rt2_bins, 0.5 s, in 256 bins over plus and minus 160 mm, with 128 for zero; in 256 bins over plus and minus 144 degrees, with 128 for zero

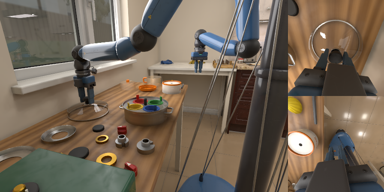R 289 -312 147, 0 0 -100, -80 -60 0, 17. L 578 356 69, 0 0 -100, 98 21 0, 47. Base. Camera -119 745 322, 61 -73 -30, -77 -64 -3

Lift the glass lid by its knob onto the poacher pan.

0 128 128 128 128 128 128 210 128 128 127 128 128 122 182 128 128 128
